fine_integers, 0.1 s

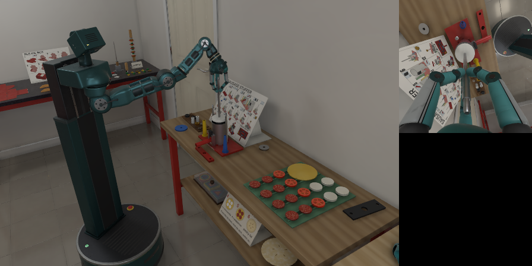R 519 416 332, 1 -3 -100, -99 -13 0, 5, tips 0 -10 152, 9 5 152, -11 6 151. Base. Camera 1282 -978 906, -48 74 -46, 85 52 -5
51948,41575,33204,23483,-20587,415,499,0,-962,15192,909,525,15241,-1063,614,15139,0,0,0

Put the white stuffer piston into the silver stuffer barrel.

51863,41591,32788,23502,-20593,536,2510,100,1339,13697,-2291,-1075,12641,2230,-883,12345,0,0,0
